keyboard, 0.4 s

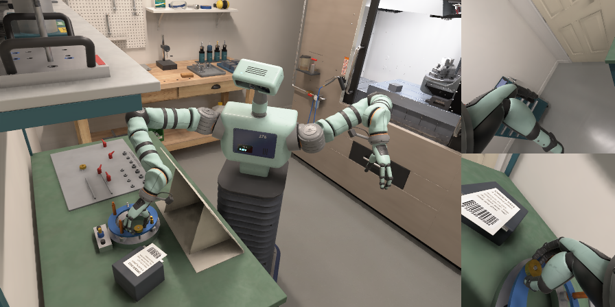R -288 803 833, 1 100 1, -80 1 -60, 31, tips 12 19 104, 20 62 105, 5 62 105. L 515 578 876, 0 100 0, -19 0 98, 81, tips 13 10 103, 18 -89 104, 3 -90 105. Base. Camera 882, 2 50 87, 100 -5 0

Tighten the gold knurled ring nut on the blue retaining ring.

R> a1 w1 q43 z6 index 0 -1 0 L> a1 w1
